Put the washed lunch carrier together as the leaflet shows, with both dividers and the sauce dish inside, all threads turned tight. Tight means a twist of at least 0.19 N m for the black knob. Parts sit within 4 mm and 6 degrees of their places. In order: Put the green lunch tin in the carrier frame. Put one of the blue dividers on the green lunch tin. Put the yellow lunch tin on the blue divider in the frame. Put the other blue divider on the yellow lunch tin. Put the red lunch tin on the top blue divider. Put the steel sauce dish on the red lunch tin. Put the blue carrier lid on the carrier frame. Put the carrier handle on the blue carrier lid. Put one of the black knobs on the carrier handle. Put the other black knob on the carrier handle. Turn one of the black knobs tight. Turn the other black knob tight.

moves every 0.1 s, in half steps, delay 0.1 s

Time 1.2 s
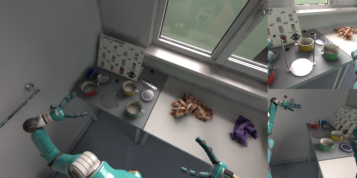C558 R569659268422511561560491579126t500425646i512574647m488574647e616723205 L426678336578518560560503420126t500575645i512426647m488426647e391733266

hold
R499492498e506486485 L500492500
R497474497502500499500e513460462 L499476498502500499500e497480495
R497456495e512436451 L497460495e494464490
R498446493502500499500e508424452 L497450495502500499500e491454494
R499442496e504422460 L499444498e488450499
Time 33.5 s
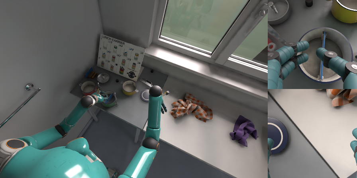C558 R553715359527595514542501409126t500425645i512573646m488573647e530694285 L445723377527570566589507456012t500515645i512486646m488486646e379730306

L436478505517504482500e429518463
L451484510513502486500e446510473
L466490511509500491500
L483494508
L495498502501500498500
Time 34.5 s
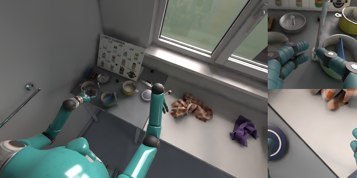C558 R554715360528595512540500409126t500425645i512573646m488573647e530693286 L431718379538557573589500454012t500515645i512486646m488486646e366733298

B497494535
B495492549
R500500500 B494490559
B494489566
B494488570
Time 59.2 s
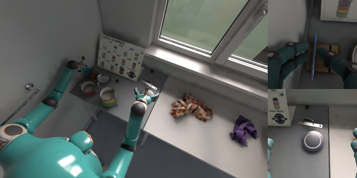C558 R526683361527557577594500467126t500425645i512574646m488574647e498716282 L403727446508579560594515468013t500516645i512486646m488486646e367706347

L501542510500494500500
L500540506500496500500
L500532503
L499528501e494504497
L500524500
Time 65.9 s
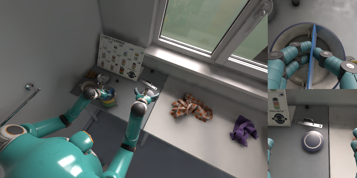C558 R526683361527557577594500467126t500425645i512574646m488574647e498716282 L457721379531581550588495453000t500508645i512492646m488493646e390724325

L497514503501498501500
hold
L499502501500500500500
L499500501
L499498501
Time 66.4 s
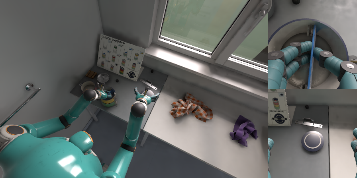C558 R526683361527557577594500467126t500425645i512574646m488574647e498716282 L457723379531581550588496453000t500508645i512493646m488493646e389725324

L499488501
L500474500
L500464500
L501460499e513480520
L501460499
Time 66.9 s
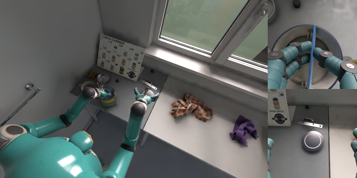C558 R526683361527557577594500467126t500425645i512574646m488574647e498716282 L457716379531581551588495453000t500508645i512493646m488493646e392722327

L500464500501500501500
L499478499504500507500
L500486500507500510500
L499492501505500512500
L499494501507500513500
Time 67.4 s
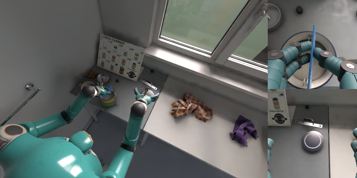C558 R526683361527557577594500467126t500425645i512574646m488574647e498716282 L457710379527580553588502453000t500508645i512493646m488493646e394718330

L500496500507500510500
L500496500505502509500e497490514
hold
hold
hold
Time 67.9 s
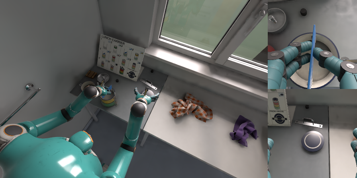C558 R526683361527557577594500467126t500425645i512574646m488574647e498716282 L456709379521580556588510453000t500508645i512493646m488493646e394716333

hold
L494504503
L490510507499498499500
L491518505
L499520501
L500514500
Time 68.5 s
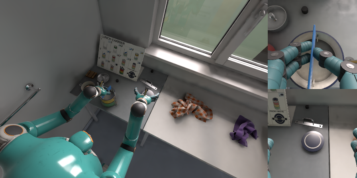C558 R526683361527557577594500467126t500425645i512574646m488574647e498716282 L455712380521580556588510453000t500508645i512493646m488493646e392718332

hold
L500500500
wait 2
L503502500
L504504499
L501506499
L500510500
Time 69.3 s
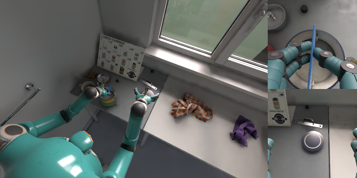C558 R526683361527557577594500467126t500425645i512574646m488574647e498716282 L455714380521580556588510453000t500508645i512493646m488493646e392718331

L500516500
L500522500
L500530500
L500534500
L500528500e483510494
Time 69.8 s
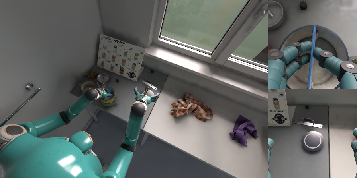C558 R526683361527557577594500467126t500425645i512574646m488574647e498716282 L456720380521580556588510453000t500508645i512493646m488493646e390721328

L500518500
L500508500
hold
hold
hold
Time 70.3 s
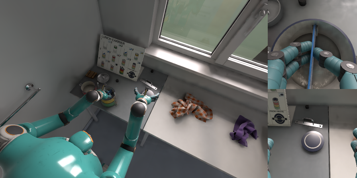C558 R526683361527557577594500467126t500425645i512574646m488574647e498716282 L455723380521580556588510453000t500508645i512493646m488493646e388722328

Lt500494497i500504498m500505498
Lt500499500i500501500m500501500
Lt500502500i500499500m500498500
Lt500503500i500497500m500497500
Lt500504500i500496500m500496500
L500496500i500496500m500496500
L500484500t500503500
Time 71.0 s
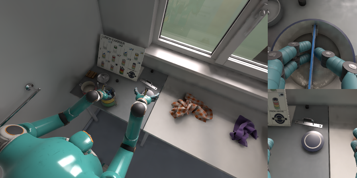C558 R526683361527557577594500467126t500425645i512574646m488574647e498716282 L455723380521580556588510453007t500512646i512489646m488489646e388722328

L500472500t500502500i500498500m500498500
L500466500t500502500m500498500
L500468500i500499500
L500480500
hold
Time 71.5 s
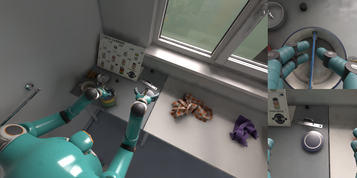C558 R526683361527557577594500467126t500425645i512574646m488574647e498716282 L456716380521580556588509453011t500515646i512487646m488486646e391719330

hold
hold
L492490491500498494500t500508500i500491500m500492500
L484476480499494487500t500517500i500483500m500483500
L474458466497490473500t500524500i500476500m500476500
L466446458497490462500t500527500i500473500m500473500
